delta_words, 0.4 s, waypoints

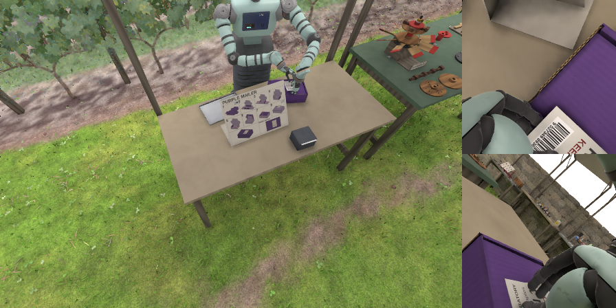R 395 1087 1281, 28 93 -25, 69 -37 -61, 13, tips 12 28 104, 18 53 105, 3 54 105. L 390 1083 1203, -5 70 71, -5 -71 70, 20, tips 12 -24 104, 19 -58 104, 3 -55 105. Base. Camera 1964, -3 85 53, 100 3 0

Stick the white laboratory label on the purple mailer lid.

R down 3 tipaway 0 open 10t502489502i500500500m500501500 L near 2 open 1t501500500i499501501m500499500 B500500500
